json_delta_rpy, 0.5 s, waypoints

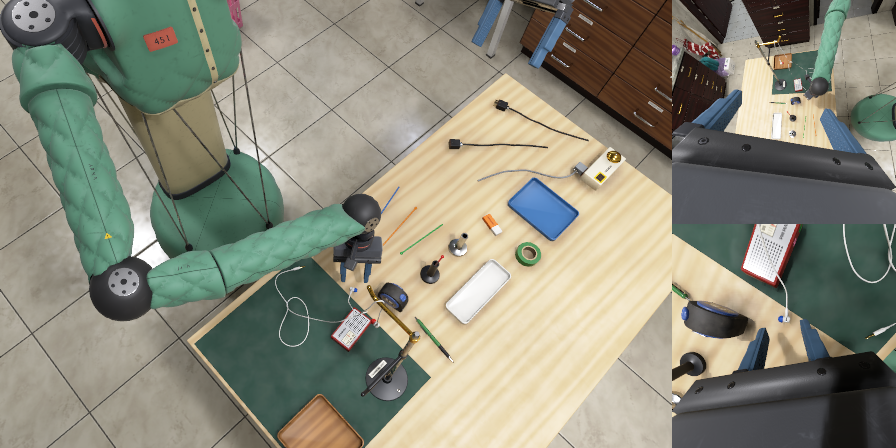R 753 56 54, 27 -22 -94, -63 -77 0, 44. L 742 329 646, 27 -69 -67, -92 2 -39, 110. Camera 1061 -299 1292, -33 29 -90, 61 79 4

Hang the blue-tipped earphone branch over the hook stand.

{"right": {"position": {"x": 14.2, "y": -10.2, "z": -40.9}, "rotation": {"roll": -0.1, "pitch": 0.1, "yaw": 0.4}}, "left": {"position": {"x": -0.3, "y": 0.1, "z": 0.1}}}
